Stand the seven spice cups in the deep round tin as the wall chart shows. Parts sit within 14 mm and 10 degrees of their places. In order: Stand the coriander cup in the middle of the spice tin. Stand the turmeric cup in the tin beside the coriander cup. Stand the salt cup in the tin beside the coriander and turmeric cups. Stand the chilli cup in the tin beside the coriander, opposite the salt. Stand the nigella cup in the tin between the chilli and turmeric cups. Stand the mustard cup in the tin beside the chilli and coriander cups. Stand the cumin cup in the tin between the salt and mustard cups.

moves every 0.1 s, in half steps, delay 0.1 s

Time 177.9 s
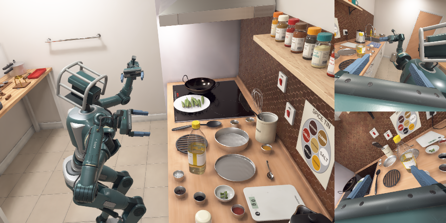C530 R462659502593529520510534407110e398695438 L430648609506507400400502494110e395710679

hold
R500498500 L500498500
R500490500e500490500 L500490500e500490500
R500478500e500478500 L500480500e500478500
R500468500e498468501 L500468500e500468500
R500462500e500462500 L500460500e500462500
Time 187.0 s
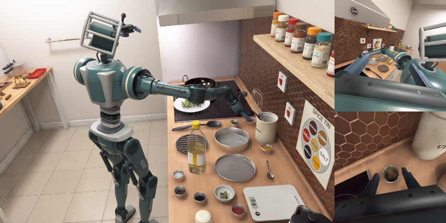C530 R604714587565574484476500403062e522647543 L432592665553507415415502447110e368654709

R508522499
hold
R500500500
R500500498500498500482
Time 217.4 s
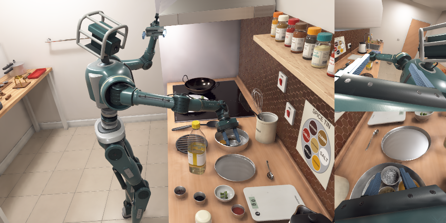C530 R567717527522567429405500470052e501649525 L468592630494507400400502506110e442654703

hold
hold
R500504500
R500506500500500500510
R500506500500500500504
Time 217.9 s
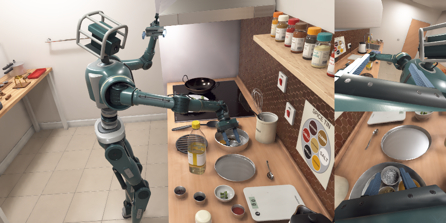C530 R567718527522567429405500470052e501649526 L468592630494507400400502506110e442654703

hold
hold
R500496500
R498476501
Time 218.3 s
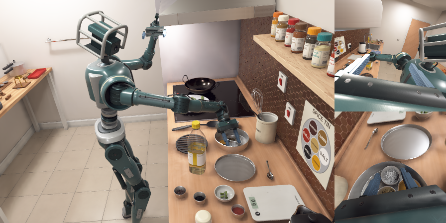C530 R567719527522567429405500470056e501650526 L468592630494507400400502506110e442654703

R492456502502500499508
R467450502508496503500e494458449
R435458500514492506514e480454418
R410476493518490509500e467466402
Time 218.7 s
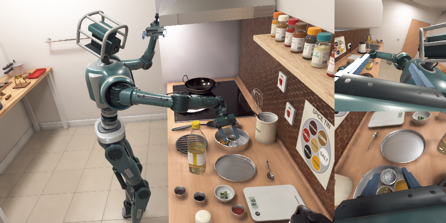C530 R563710528523570433405500468068e500645520 L468592630494507400400502506110e442654703

R394494488518490509500e457478401
R389504482518490509500
R388506480518492509500
R389506477516492510500
